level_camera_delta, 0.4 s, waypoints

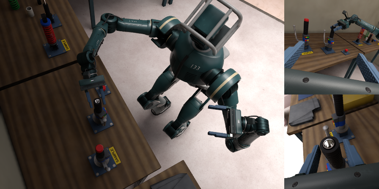R -100 1005 471, 29 50 -82, -94 0 -34, 48. L 387 924 380, -99 7 13, 13 0 99, 110. Base. Camera 1227, 9 88 46, 99 -10 0

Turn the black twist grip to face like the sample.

R489475543502516500500 L500500500 B500500500
